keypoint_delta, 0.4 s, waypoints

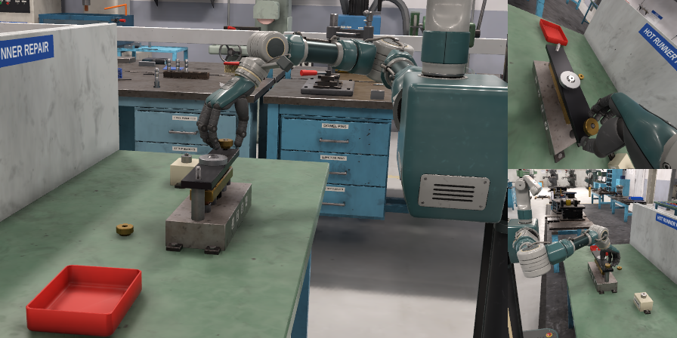R -50 306 1468, 0 100 -2, -86 -1 -51, 39, tips 15 20 125, 21 74 126, 3 74 125, -13 74 122, -27 76 109. Base. Camera 450, 1 24 97, 100 -2 0

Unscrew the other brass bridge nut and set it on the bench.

R498501498512498455490501545t500499500m500500500r500500500l500500500 B500500500
